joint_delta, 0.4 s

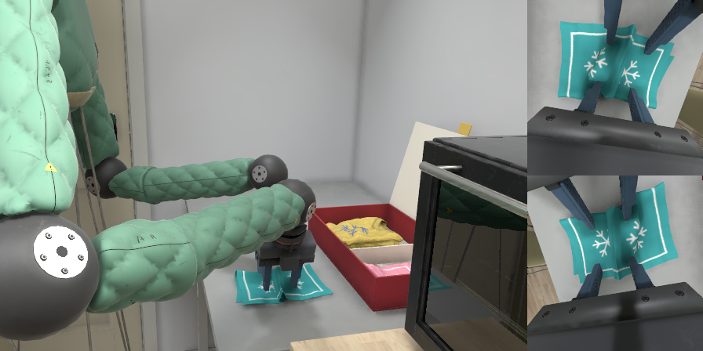R joints 2 46 -35 115 51 -72 -45, 509 -241 36, 3 32 -95, 100 -10 0, 48. L joints 8 4 -44 100 21 -92 -48, 522 -159 32, -3 -29 -96, -100 9 0, 48. Torso joints 937. Base. Camera 199 -1071 506, 30 92 -26, 95 -31 1

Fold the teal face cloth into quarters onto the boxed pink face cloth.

R501497498497498501500500 L498499502501506501499500 B500500500
